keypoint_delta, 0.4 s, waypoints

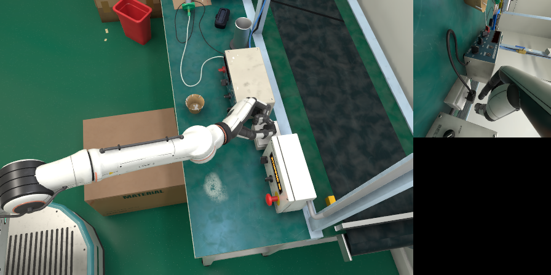R 234 899 478, 89 45 -3, 6 -4 100, 2, tips 21 49 177, 22 83 178, 9 62 105, -14 57 94, -30 55 84. Camera 1743, 3 90 44, 100 -4 0

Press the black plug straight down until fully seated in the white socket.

R499503497498505494499505485t500501500i500500500m500500500r500500500l500500500
